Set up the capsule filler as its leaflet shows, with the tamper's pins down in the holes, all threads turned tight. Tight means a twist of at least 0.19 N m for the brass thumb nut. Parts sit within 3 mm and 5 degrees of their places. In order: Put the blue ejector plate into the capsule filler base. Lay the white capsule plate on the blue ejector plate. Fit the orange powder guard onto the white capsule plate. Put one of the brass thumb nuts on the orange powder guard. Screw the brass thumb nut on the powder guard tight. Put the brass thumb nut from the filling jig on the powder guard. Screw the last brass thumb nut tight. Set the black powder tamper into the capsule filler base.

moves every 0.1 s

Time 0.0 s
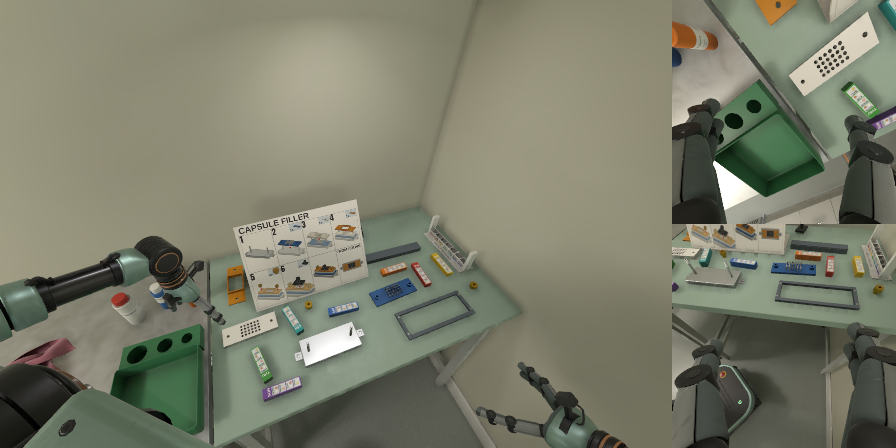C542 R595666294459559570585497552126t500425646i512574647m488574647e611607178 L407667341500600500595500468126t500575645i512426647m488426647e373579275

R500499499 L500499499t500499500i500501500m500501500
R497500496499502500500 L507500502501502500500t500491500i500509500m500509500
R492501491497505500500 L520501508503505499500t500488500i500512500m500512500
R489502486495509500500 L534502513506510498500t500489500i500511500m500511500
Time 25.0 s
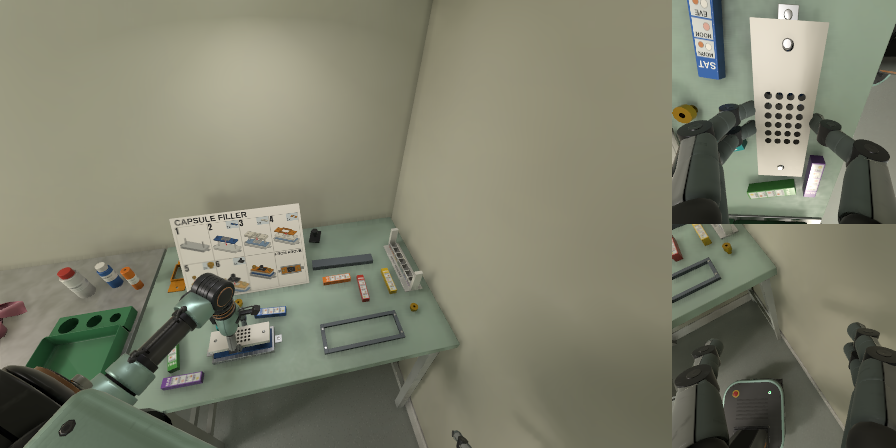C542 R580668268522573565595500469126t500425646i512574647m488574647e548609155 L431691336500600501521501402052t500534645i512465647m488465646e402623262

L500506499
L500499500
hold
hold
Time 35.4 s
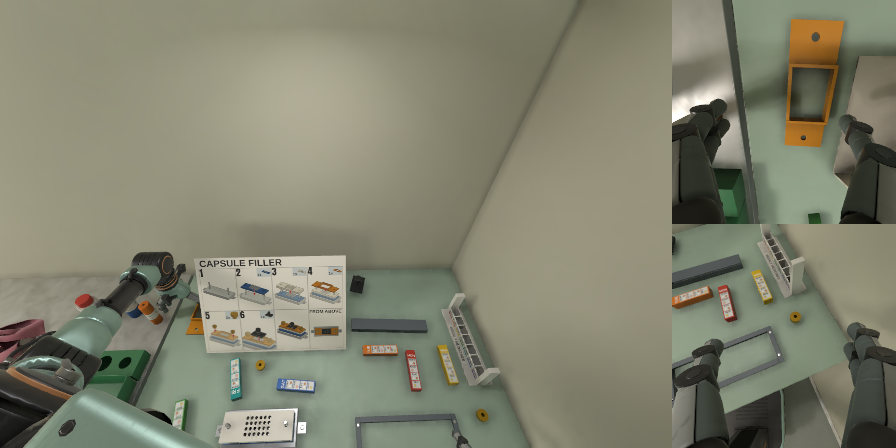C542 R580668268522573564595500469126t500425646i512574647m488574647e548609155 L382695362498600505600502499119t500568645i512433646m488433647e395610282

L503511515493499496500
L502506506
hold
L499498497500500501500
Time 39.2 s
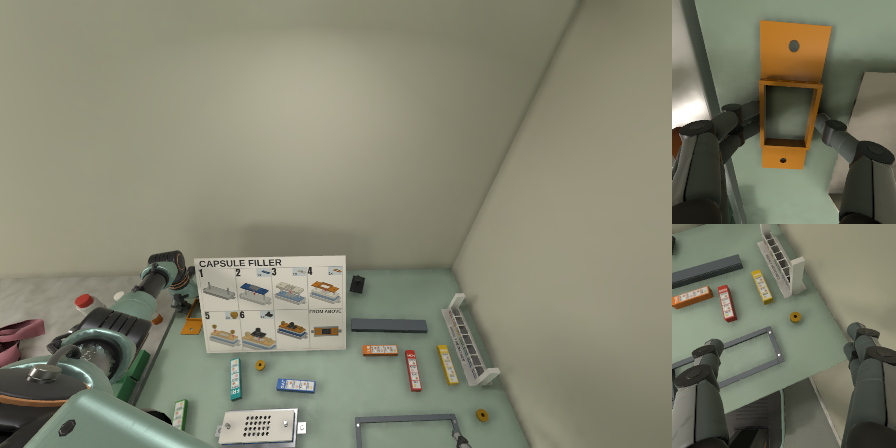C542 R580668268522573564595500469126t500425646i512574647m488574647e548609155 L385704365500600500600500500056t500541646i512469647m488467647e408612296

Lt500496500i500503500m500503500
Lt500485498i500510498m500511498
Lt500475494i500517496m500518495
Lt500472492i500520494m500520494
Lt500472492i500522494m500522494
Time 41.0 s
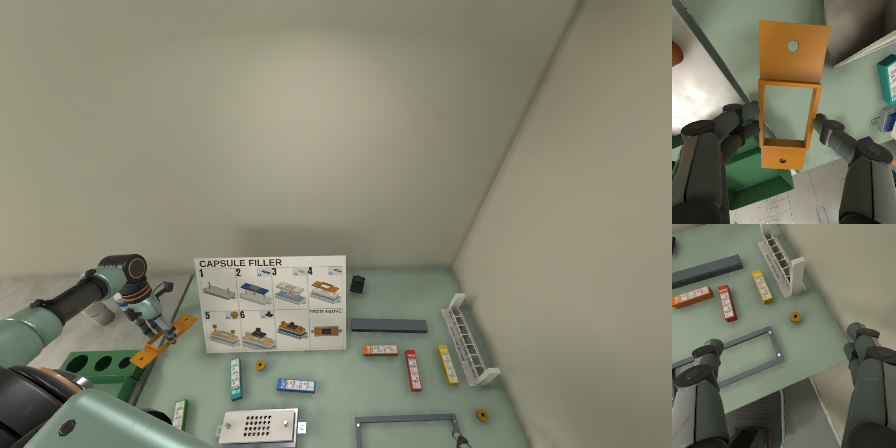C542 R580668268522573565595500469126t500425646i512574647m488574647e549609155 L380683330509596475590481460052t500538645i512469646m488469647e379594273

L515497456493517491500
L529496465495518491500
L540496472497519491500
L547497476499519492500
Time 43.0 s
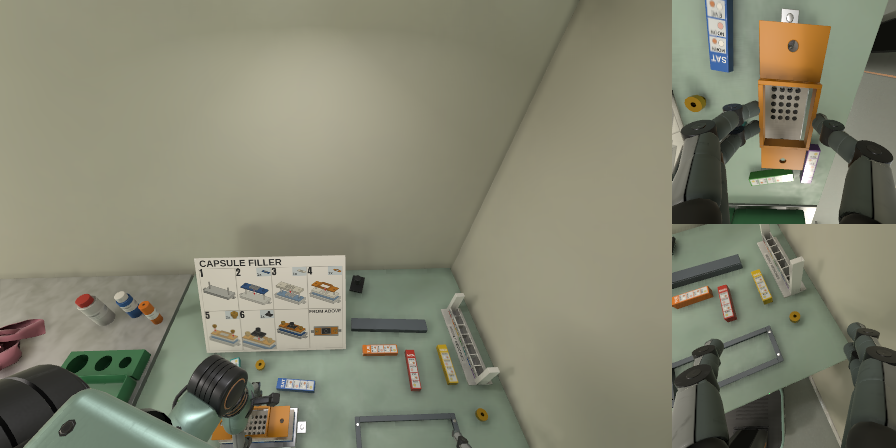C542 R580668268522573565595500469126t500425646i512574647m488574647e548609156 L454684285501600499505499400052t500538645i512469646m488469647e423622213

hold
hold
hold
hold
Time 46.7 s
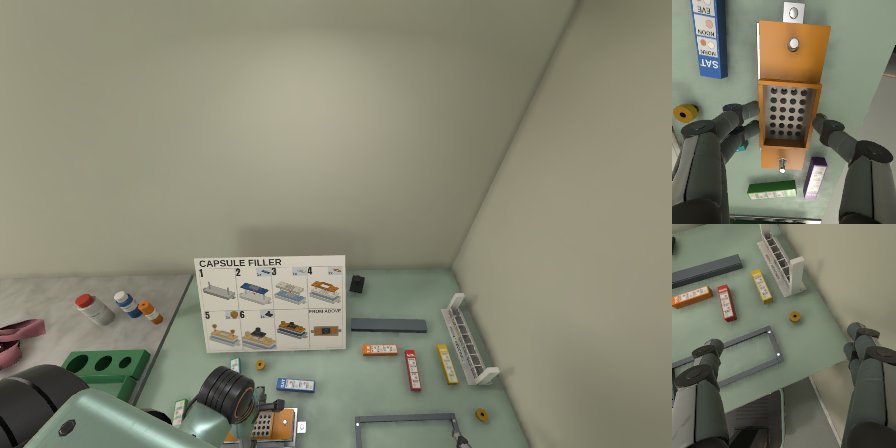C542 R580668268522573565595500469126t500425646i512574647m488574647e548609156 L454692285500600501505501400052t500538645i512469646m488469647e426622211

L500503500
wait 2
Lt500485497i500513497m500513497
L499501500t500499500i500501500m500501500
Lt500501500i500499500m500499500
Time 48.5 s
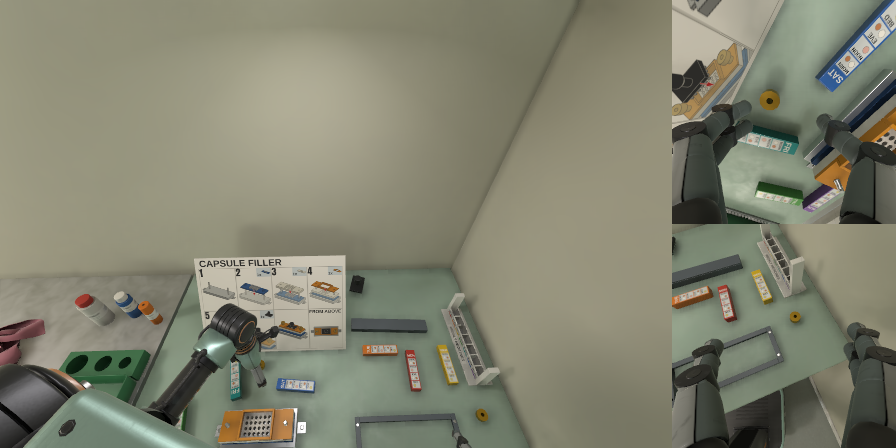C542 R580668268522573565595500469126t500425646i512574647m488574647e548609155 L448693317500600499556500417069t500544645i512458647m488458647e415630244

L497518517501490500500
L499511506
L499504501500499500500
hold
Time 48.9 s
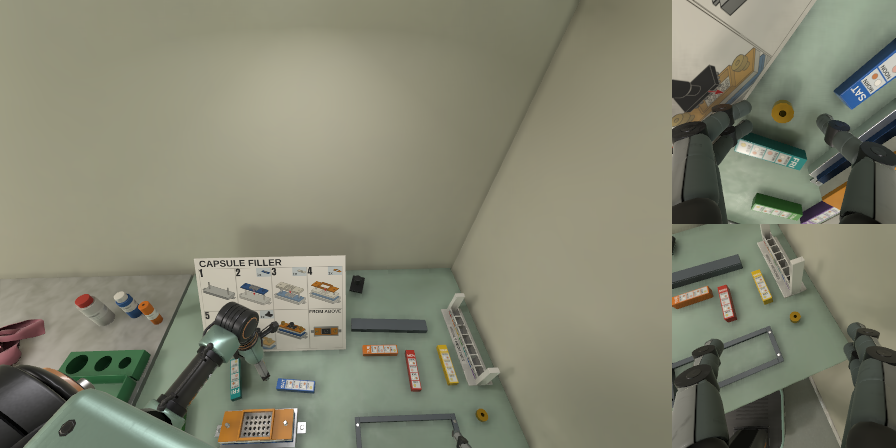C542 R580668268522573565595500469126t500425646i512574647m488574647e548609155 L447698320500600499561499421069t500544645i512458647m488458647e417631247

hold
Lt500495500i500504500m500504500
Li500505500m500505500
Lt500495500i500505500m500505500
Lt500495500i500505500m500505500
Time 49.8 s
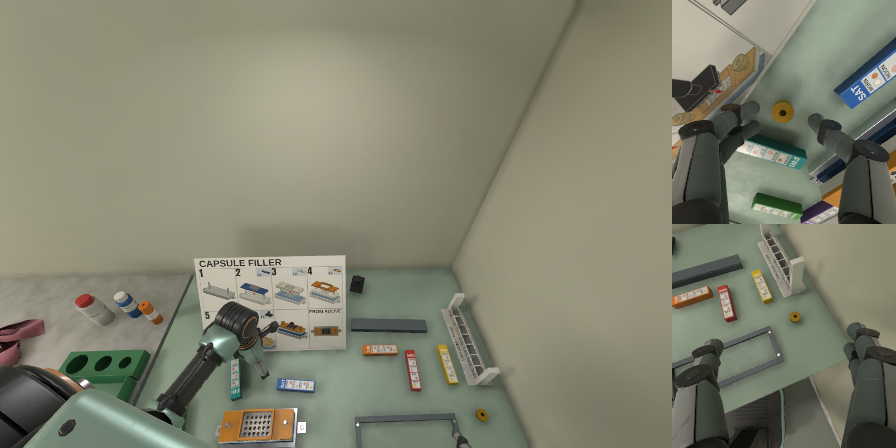C542 R580668268522573565595500469126t500425646i512574647m488574647e548609155 L447697320500600499561500421049t500534645i512468647m488467647e417631247

Lt500495500i500505500m500505500
Lt500495500i500505500m500505500
Lt500495500i500505500m500505500
Lt500495500i500505500m500505500
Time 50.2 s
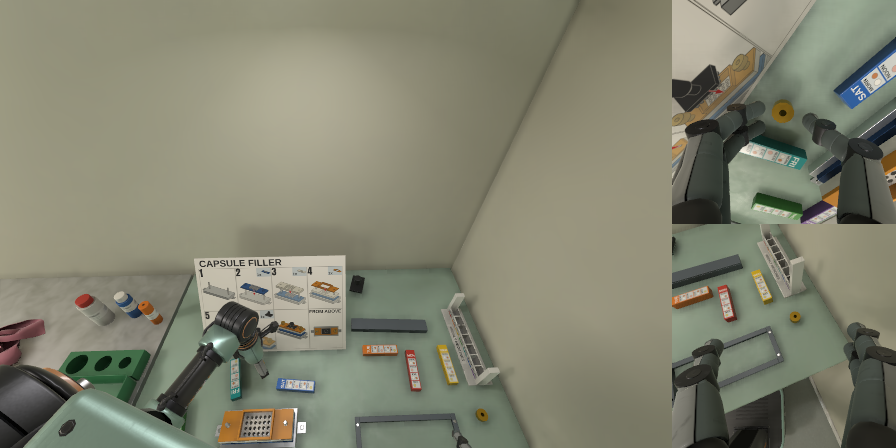C542 R580668268522573565595500469126t500425646i512574647m488574647e548609155 L447697320500600499561500421037t500528645i512473647m488473647e417631247

Lt500496500i500505500m500505500
Lt500496500i500505500m500505500
Lt500496500i500505500m500505500
Lt500496500i500505500m500505500
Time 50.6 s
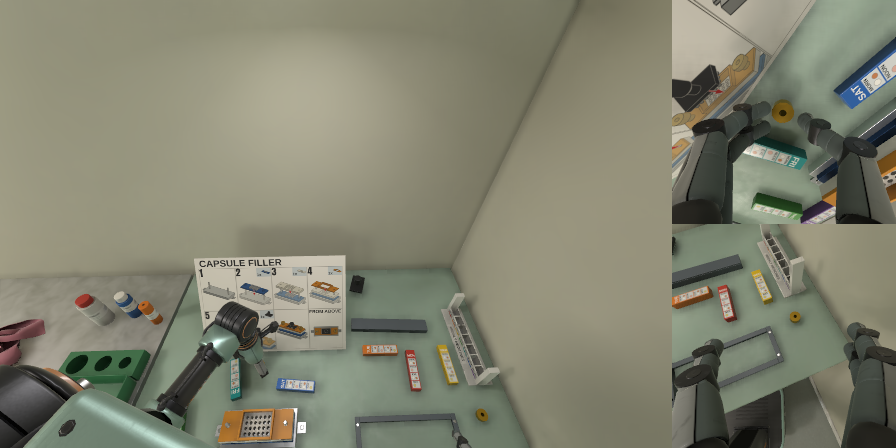C542 R580668268522573565595500469126t500425646i512574647m488574647e548609155 L447697320500600499561500421027t500523645i512479647m488479647e417631247

Lt500496500i500505500m500505500
Lt500496500i500505500m500505500
Lt500496500i500505500m500505500
Lt500496500i500505500m500505500
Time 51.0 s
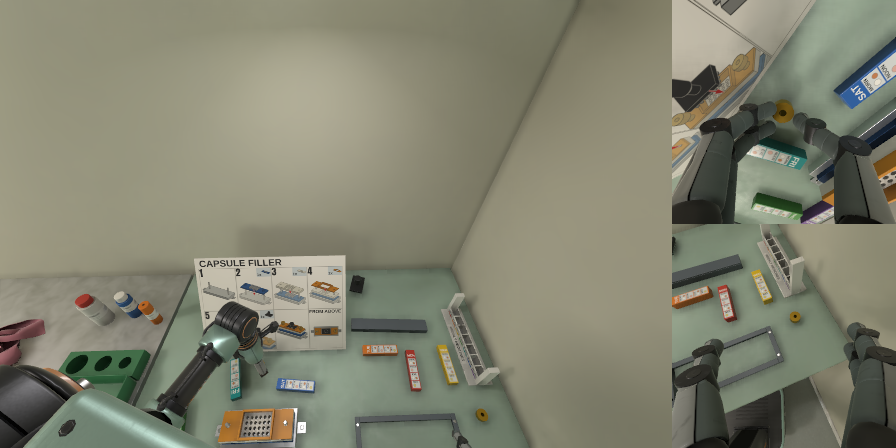C542 R580668268522573565595500469126t500425646i512574647m488574647e548609155 L447697320500600499561500421016t500518645i512485647m488485647e417631247

Lt500496500i500505500m500505500
Lt500496500i500505500m500506500
Lt500496500i500505500m500506500
Lt500496501i500505500m500506500
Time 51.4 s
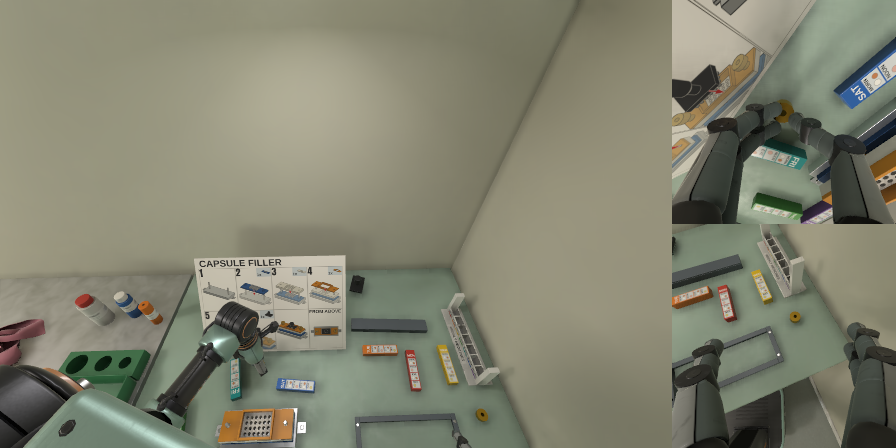C542 R580668268522573565595500469126t500425646i512574647m488574647e548609155 L447697320500600499561500421005t500513645i512490647m488491647e417631247

Lt500496501i500505500m500505500
Lt500495500i500504500
L501500500t500498499i500501499
L501505499501500500500t500495498i500504498m500504498
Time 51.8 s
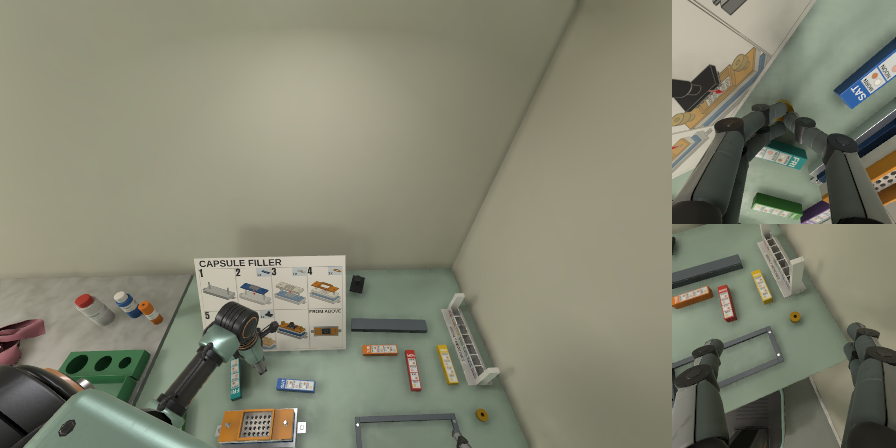C542 R580668268522573565595500469126t500425646i512574647m488574647e548609155 L447698320500600499561500421000t500508646i512495647m488495647e417631247

L501511499t500491496i500508497m500508497
L501512499t500486493i500511495m500511494
L500513499
L499513499t500489495i500508496m500509496
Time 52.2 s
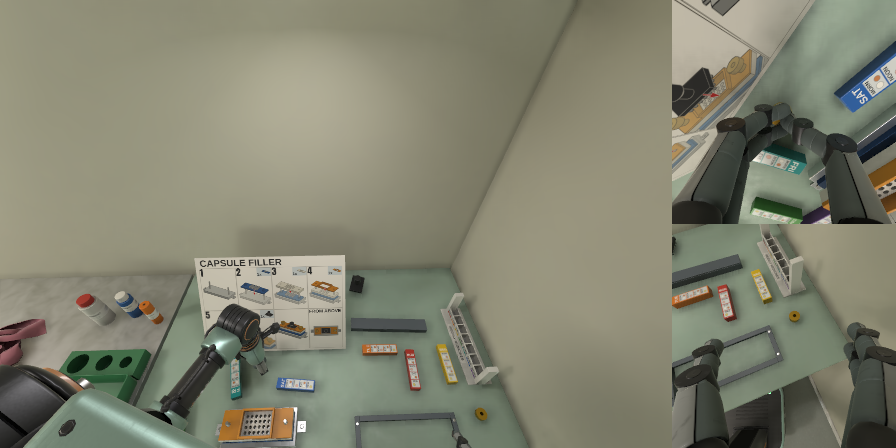C542 R580668269521573565595500469126t500425646i512574647m488574647e548609157 L448699321500600501561501421000t500504643i512499645m488499645e418632248

L499513500t500489495
hold
hold
Li500508497
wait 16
L499511500
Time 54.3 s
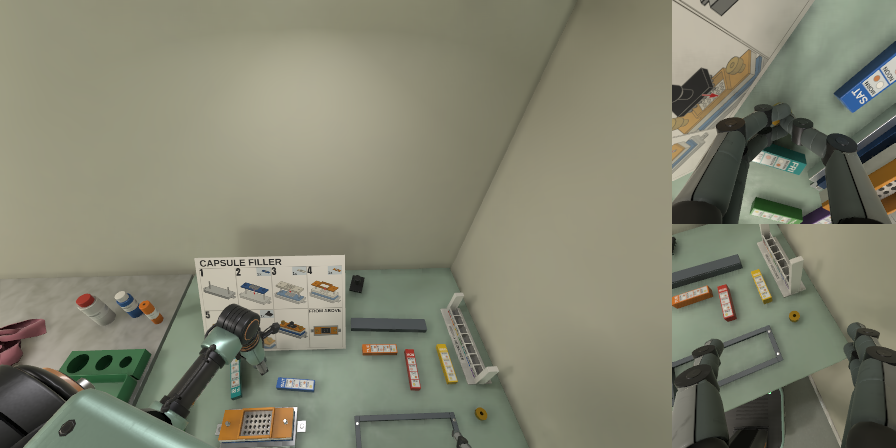C542 R580668269521573565595500469126t500425646i512574647m488574647e548609157 L448699321500600501561501421000t500504643i512498645m488499645e418632248

L499499500
L498486497499498500500
L498471490500494500500m500509496
L498463478500489500500
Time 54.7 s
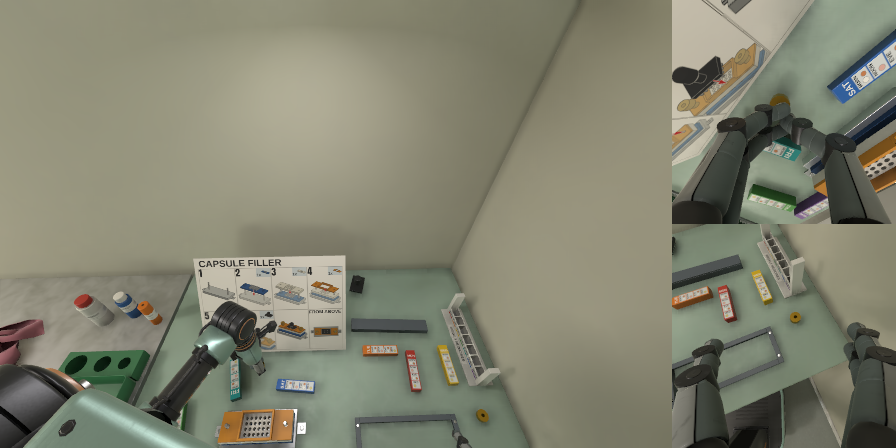C542 R580667268522573564595500469126t500425646i512574647m488574647e548609154 L447692317500600500565500424000t500504644i512498645m488499645e415630245

L497466464501484500500
L496473455500482501500
L495481450500481501500
L494487450500480501500
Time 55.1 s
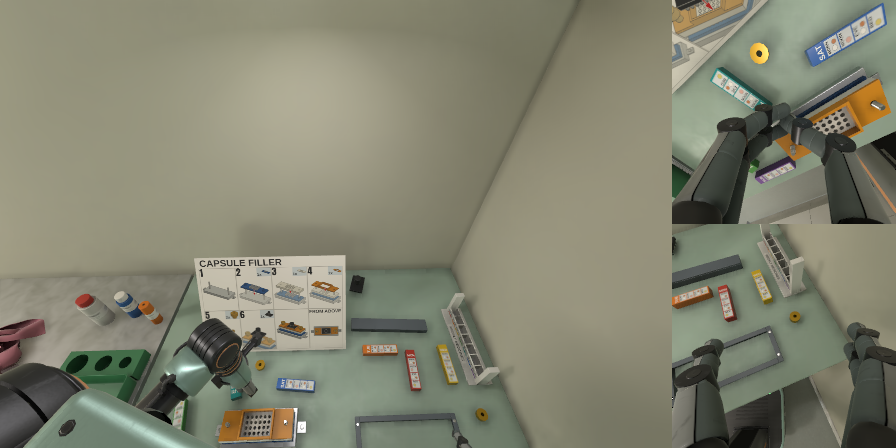C542 R580668268522573565595500469126t500425646i512574647m488574647e548609156 L446681299499600501582502443000t500504644i512498645m488499645e404622235

L490495453500480500500t500492496i500507497m500507497
L487501460500481500500t500498499i500502499m500502499
L485507471500484500500t500501500i500499500m500499500
L486510484500485500500
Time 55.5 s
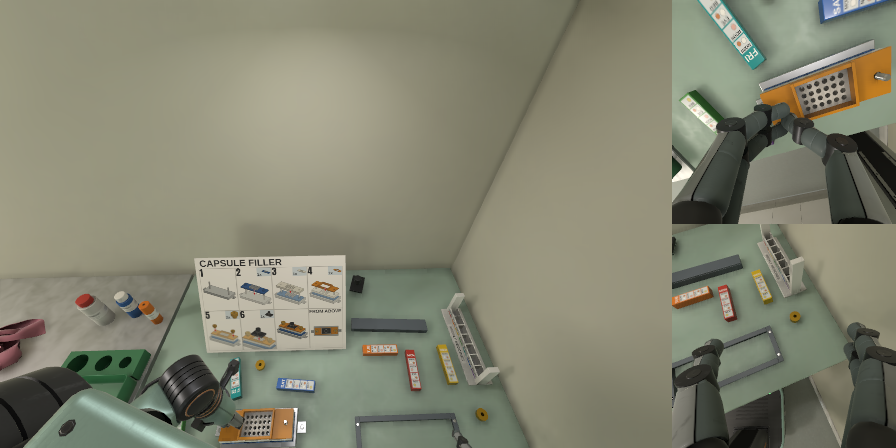C542 R580668268522573565595500469126t500425646i512574647m488574647e548609156 L440682285498600501594502465000t500506644i512497646m488497646e394609224

L490508494500473500500
L497503500500457500500
L500500502499448500500m500501500
L501500502499448500500t500499500i500501500
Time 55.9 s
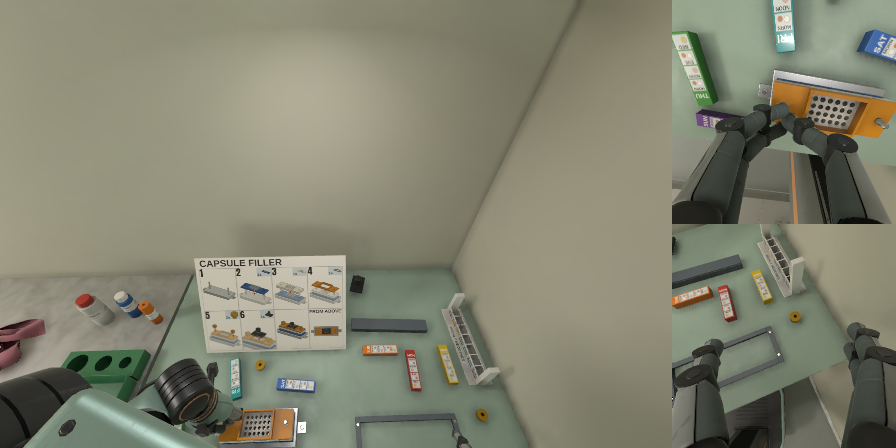C542 R580668268522573565595500469126t500425646i512574647m488574647e548609155 L438684284498600500597502524000t500506644i512497646m488497646e390606225

L500500501500459501500
L500500500500473501500
L500499500500487500500
hold
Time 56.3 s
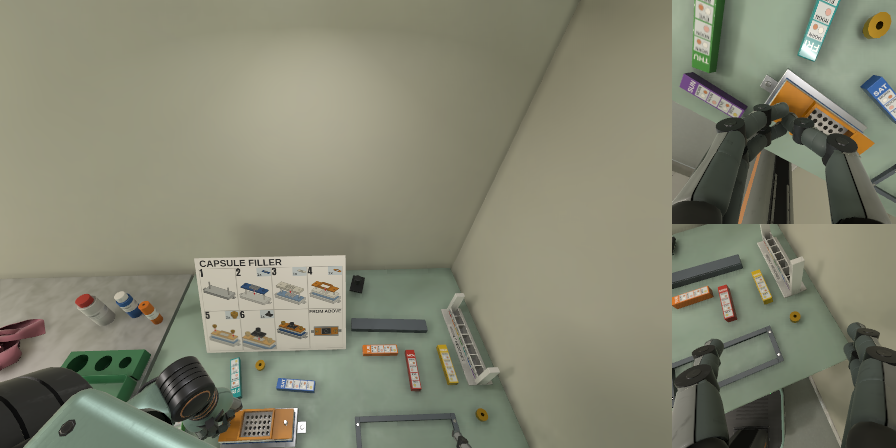C542 R580668268522573565595500469126t500425646i512574647m488574647e548609156 L438684284498600499583502555000t500506644i512497646m488497646e390607226

L501500500
hold
hold
L509495507
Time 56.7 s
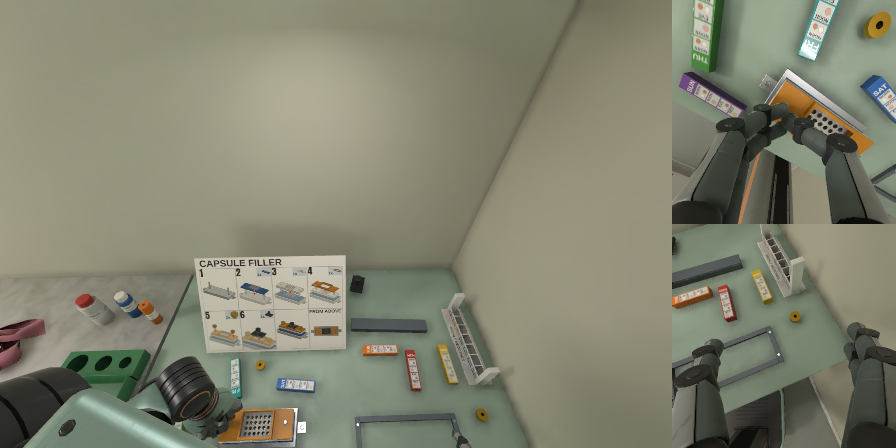C542 R580668268522573565595500469126t500425646i512574647m488574647e548609155 L439684284498600499583502555000t500506644i512497646m488497646e390607225

L516491514t500505501i500494501m500494501
L518493523t500516501i500484501m500484501
L514499529500500500500t500522501i500481500m500480500
L510504533t500520500i500479500m500479500
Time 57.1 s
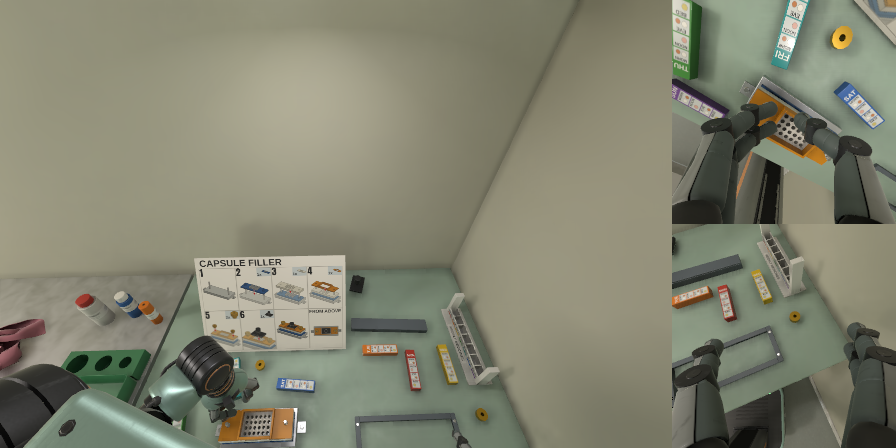C542 R580668268522573565595500469126t500425646i512574647m488574647e548609156 L445682294498600499583502555024t500523646i512482646m488482646e401618228

L507506534i500485500m500485500
L505508534501500499500
L503509532
L503511532
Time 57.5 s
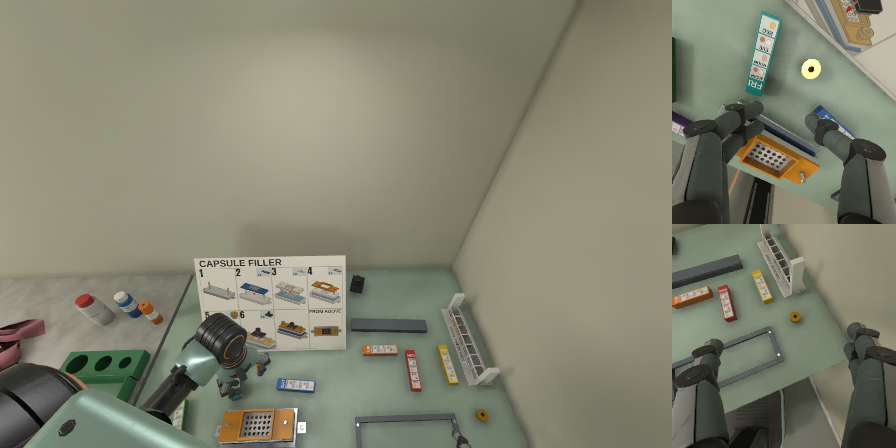C542 R580668268522573565595500469126t500425646i512574647m488574647e548609155 L447686307499600500583501555044t500531645i512471647m488471647e408625237

L504513531
L504517529
L503519525
L502521517
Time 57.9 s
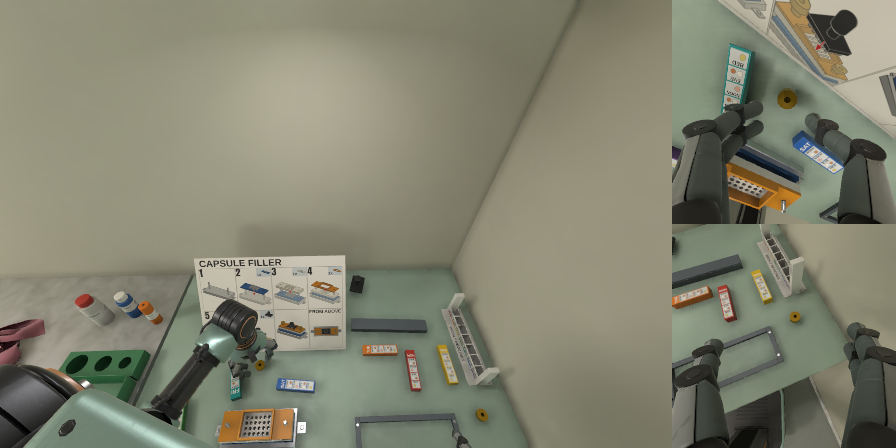C542 R580668268522573565595500469126t500425646i512574647m488574647e548609155 L448693319499600499583501555044t500531645i512470647m488470647e415631246

L501520510501500499500
L500513503
hold
hold
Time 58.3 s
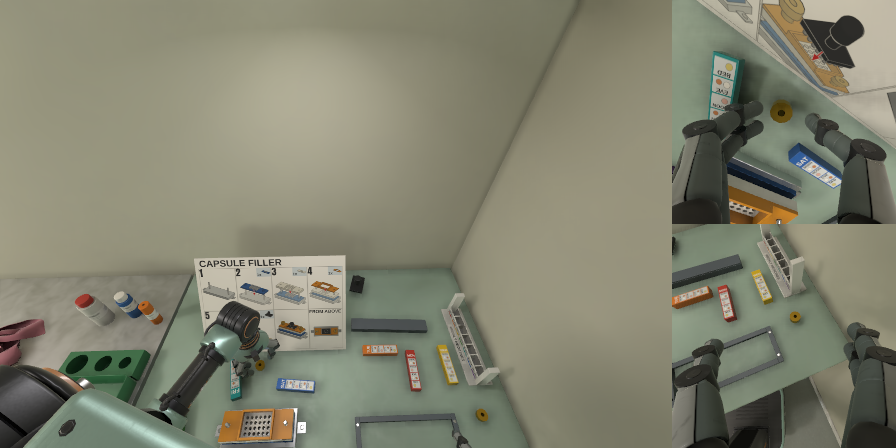C542 R580668268522573565595500469126t500425646i512574647m488574647e548609155 L448698320500600500583500555044t500531645i512470647m488470647e418632247

hold
L500505500t500496500i500504500m500504500
L500511500i500505500m500505500
L500513500t500495500i500505500m500505500
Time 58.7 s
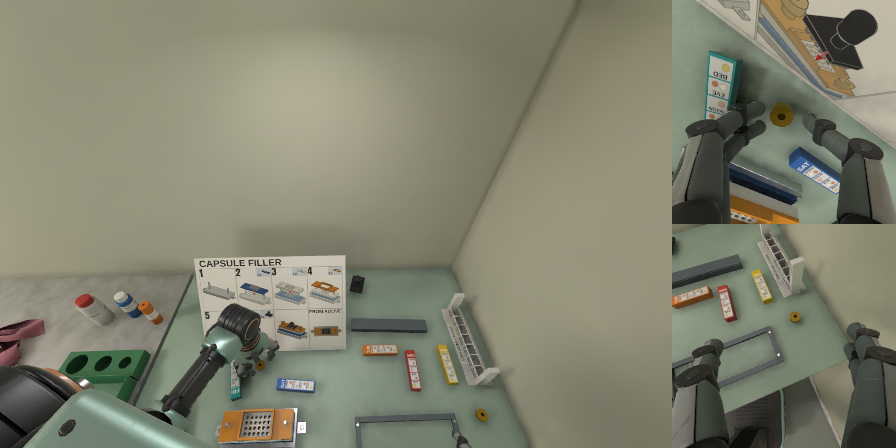C542 R580668268522573565595500469126t500425646i512574647m488574647e548609155 L448700320500600500583500555037t500528645i512474647m488474647e419632247

L500509500t500496500i500505500m500505500
L500505499t500496500i500505500m500505500
Lt500496500i500505500m500505500
Lt500496500i500505500m500505500
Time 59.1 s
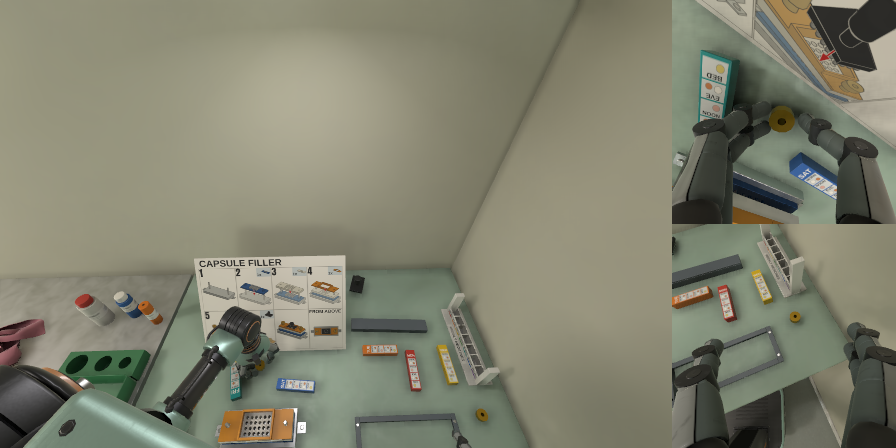C542 R580668268522573565595500469126t500425646i512574647m488574647e548609155 L448702320500600500583500555027t500523645i512479647m488479647e420632247

L500499500t500496500i500505500m500505500
Lt500496500i500505500m500505500
Lt500496500i500505500m500505500
Lt500501500i500501500m500505500
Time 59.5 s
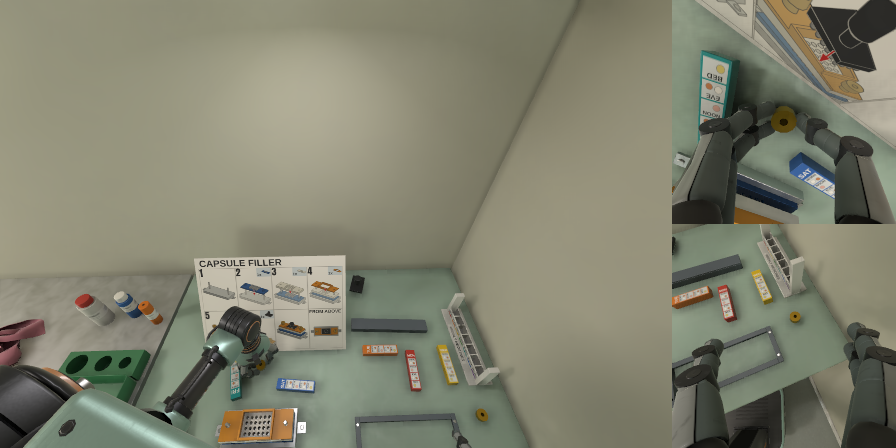C542 R580668268522573565595500469126t500425646i512574647m488574647e548609155 L448702320500600500583500555019t500520646i512483647m488484647e420632247

Lt500499500i500501500m500501500
Lt500494498i500505498m500504498
Lt500487496i500509497m500507497
hold
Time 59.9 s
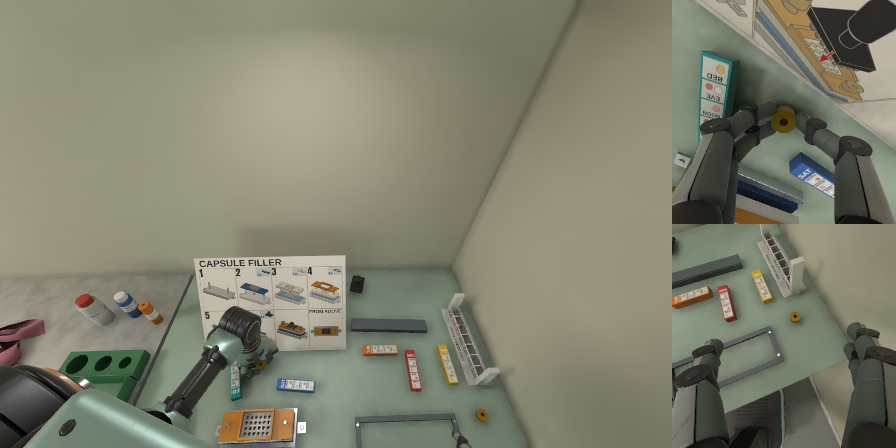C542 R580668268522573565595500469126t500425646i512574647m488574647e548609155 L448702320500600500583500555017t500519645i512484647m488485646e420632247

Li500509497m500508497
hold
Lt500489496m500509497
Li500510497
L500497500
L500486499t500488496
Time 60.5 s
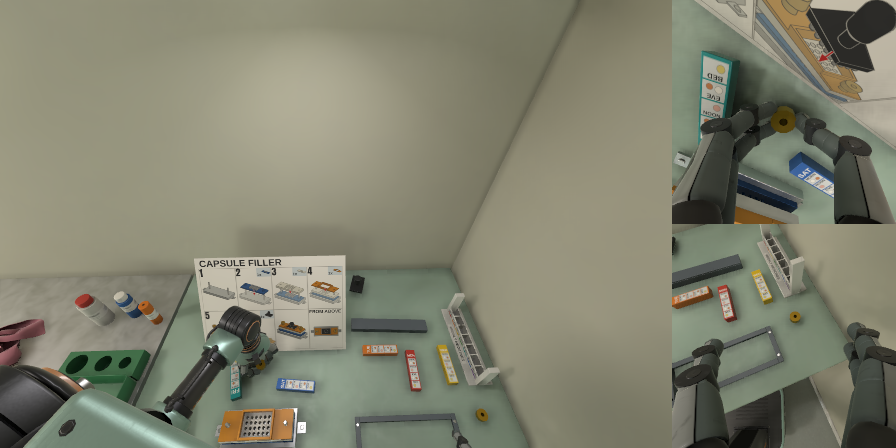C542 R580668268522573565595500469126t500425646i512574647m488574647e548609155 L448702320500600500583500555016t500518645i512485647m488486646e420632247

L500474497t500488495i500510496
L499466489500500501500
L498463479t500487495m500510496
L497466465499501501500t500486495i500511496m500511496
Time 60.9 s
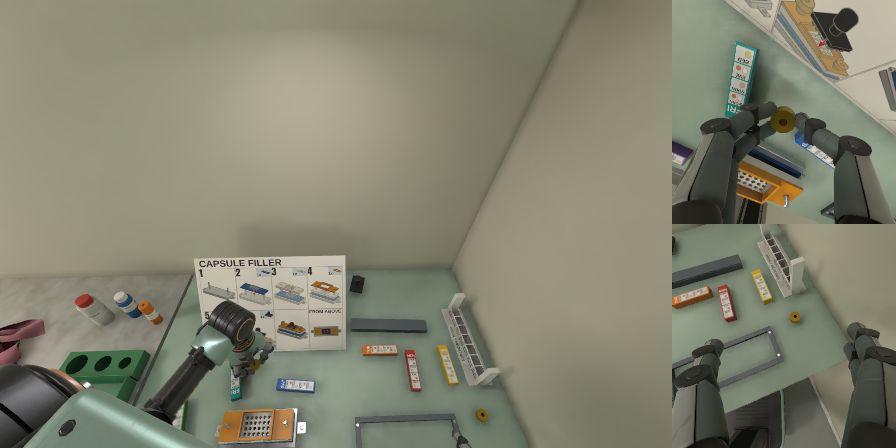C542 R580668268522573564595500469126t500425646i512574647m488574647e548609155 L447688315499600500583501555016t500518645i512485647m488485646e414630244

L496472455t500486494i500512495
L494481449
L493487449499501500500
L489494452
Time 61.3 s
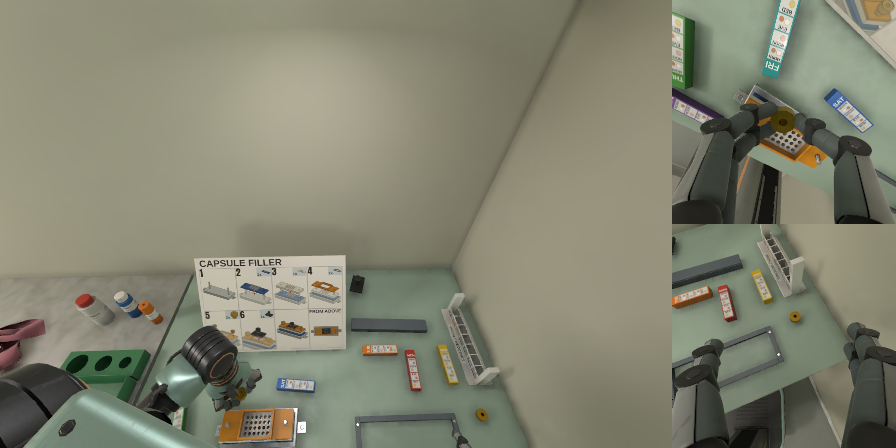C542 R580668268522573565595500469126t500425646i512574647m488574647e548609156 L445681294499600499584501554016t500518645i512485647m488486646e402620231

L486500459499501501500
L485507472
L486510485
L492507495
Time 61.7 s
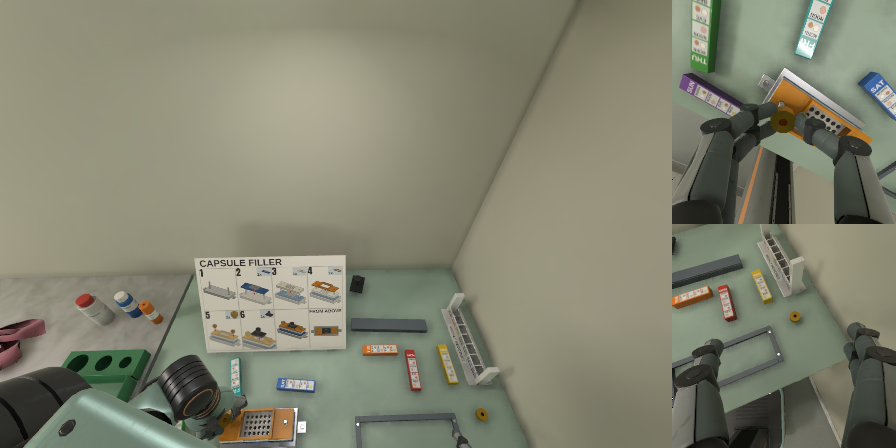C542 R580668268522573565595500469126t500425646i512574647m488574647e548609156 L439684284498600499585502553016t500518645i512485646m488486646e392608225

hold
L500500500
hold
hold
hold
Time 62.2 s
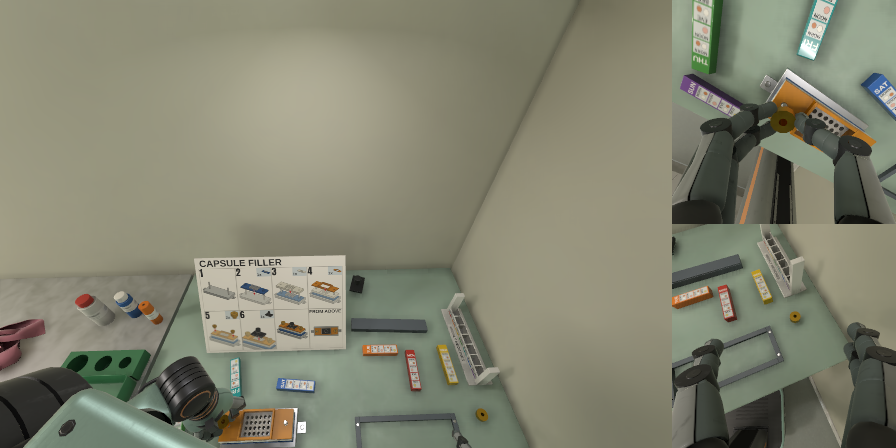C542 R580668268522573565595500469126t500425646i512574647m488574647e548609155 L438684284498600499585503553016t500518645i512485646m488486646e391607225

L501500500500501499500
L500501500
L500503500
L500504500
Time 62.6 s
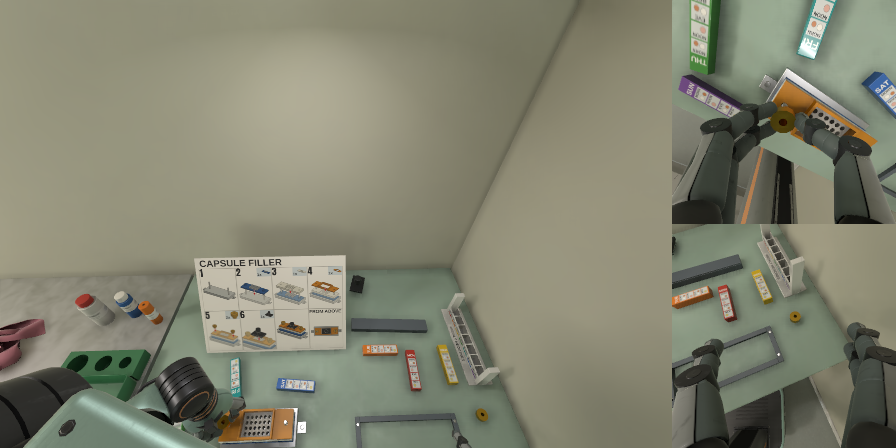C542 R580668268522573565595500469126t500425646i512574647m488574647e548609155 L438685284499600499585502553016t500518645i512485646m488486646e390606225

L501504500
L501504500
L501505500
L500505500
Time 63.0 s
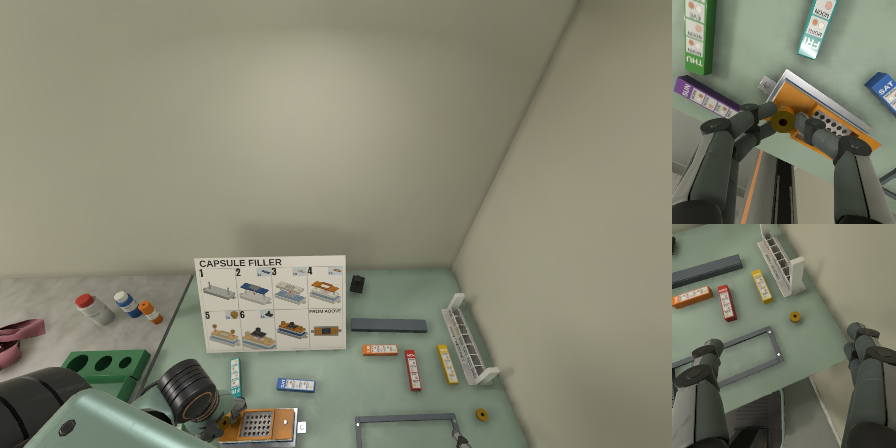C542 R580668268522573565595500469126t500425646i512574647m488574647e548609155 L438687284499600499585502553016t500518645i512485646m488486646e392608224

L500505500
L501504500
L501502500
hold
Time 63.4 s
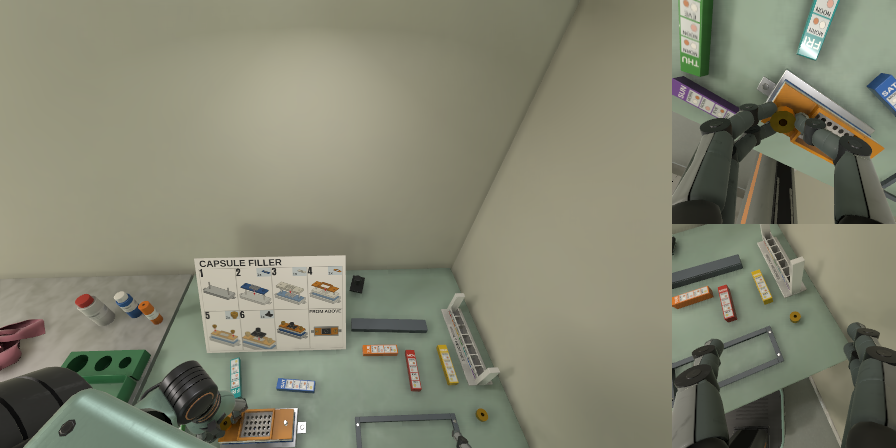C542 R580668268522573565595500469126t500425646i512574647m488574647e548609155 L438688284499600499585502553016t500518645i512485646m488486646e394609223

hold
L500501500501508499500t500483493i500514495m500514494
L501501500501518498500t500482493i500515495
L501501499501534499500
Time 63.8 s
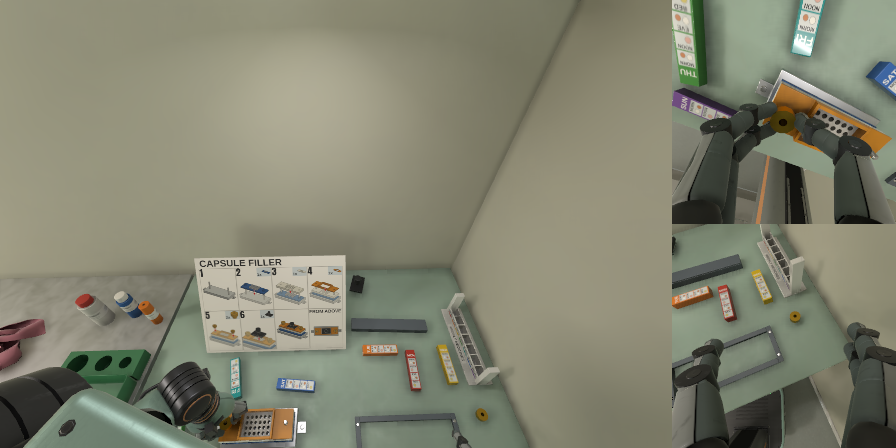C542 R580668268522573565595500469126t500425646i512574647m488574647e548609156 L439688284500600500592500538015t500517645i512485646m488486646e393608223

L501501499500548499500i500515494
L501501499500556500500
L501501499500557500500
L501501498500557500500
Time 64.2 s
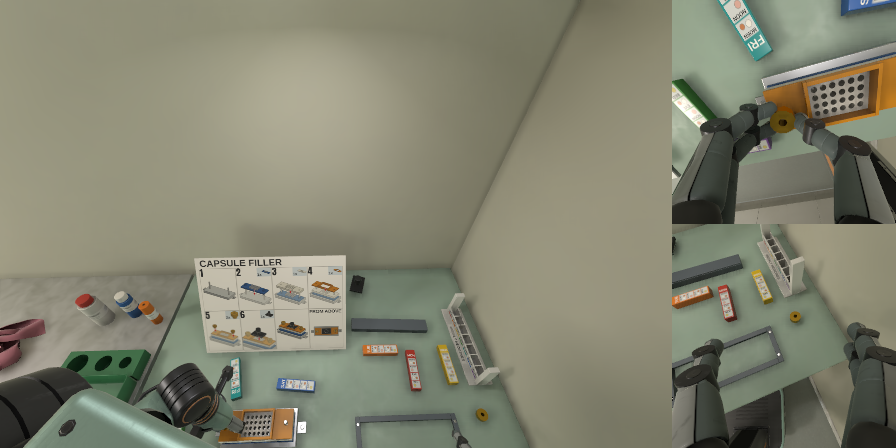C542 R580668268522573565595500469126t500425646i512574647m488574647e548609155 L439688284500600501593500464015t500517645i512485646m488486646e393608223

L500501498499557500500
L500501498499558500500
L500501498500557500500
L500501498500557500500
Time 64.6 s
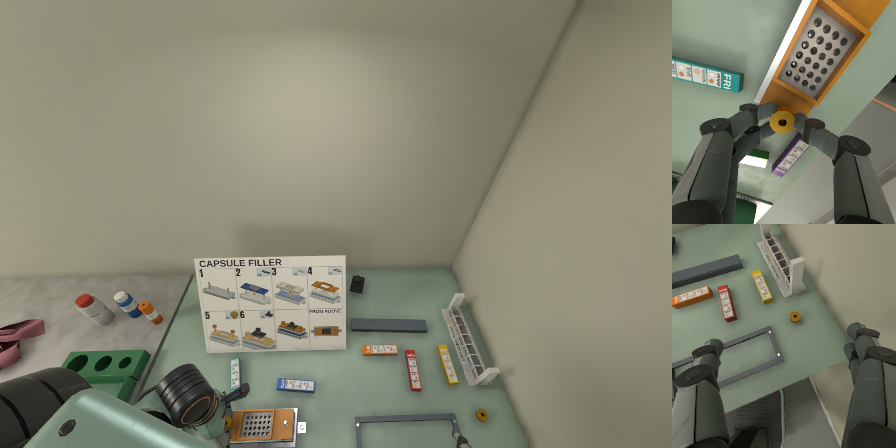C542 R580668268522573565595500469126t500425646i512574647m488574647e548609155 L438688283500600501538501408015t500517645i512484646m488485646e392607223

L500501498499558500500
L499501499499557500500
L499501499499558500500
L499501499500557500500
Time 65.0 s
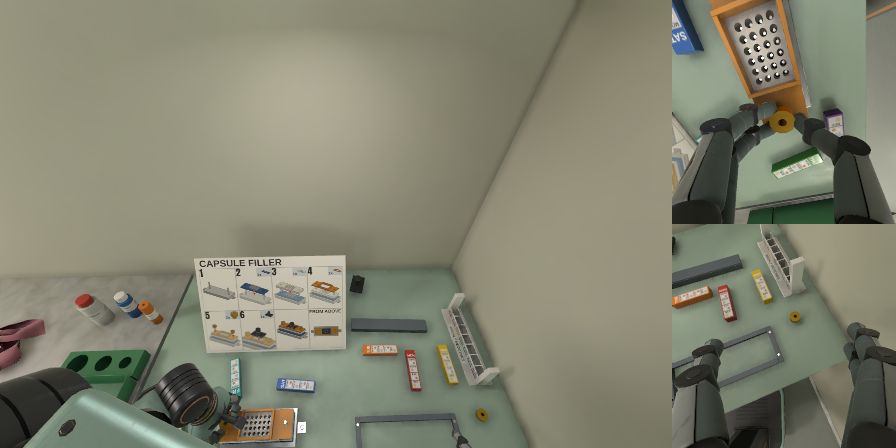C542 R580668268522573565595500469126t500425646i512574647m488574647e548609155 L438688283500600500460500408015t500517645i512484646m488485646e391607223

L499501499500557500500
L499501499499557500500
L499501499499557501500
L499501499500557501500
